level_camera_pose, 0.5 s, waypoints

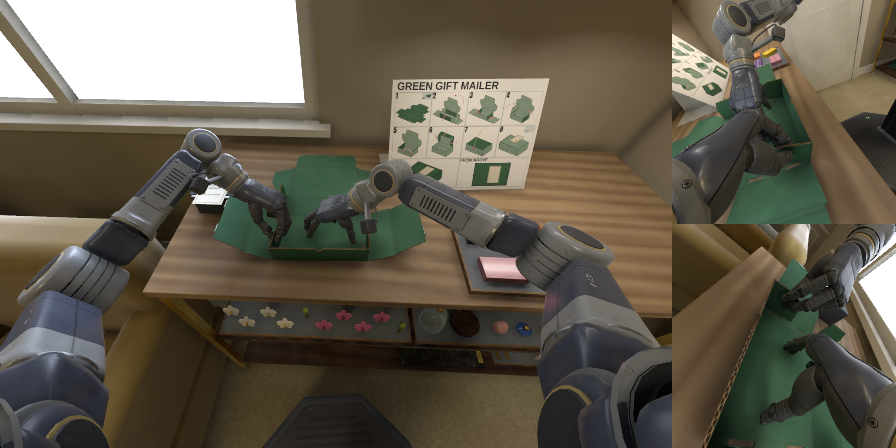R -11 542 417, -3 100 3, -98 -3 20, 96, tips 17 -10 122, 24 105 124, 6 109 125, -10 41 66, -21 39 60. L -145 497 383, 9 94 -34, -100 8 -4, 0, tips 15 -42 123, 24 -53 125, 7 -55 126, -10 -43 56, -22 -42 51. Base. Head -3 50. Camera 557, 0 76 64, 100 0 0
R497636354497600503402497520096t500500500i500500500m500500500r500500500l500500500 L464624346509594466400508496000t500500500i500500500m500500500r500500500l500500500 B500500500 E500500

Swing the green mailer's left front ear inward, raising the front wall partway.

R498639353500600500402500518087t502502500m505492502l500500499 L464618346508594468400507496015t500513500i500488500m500489500r500501502l500501503
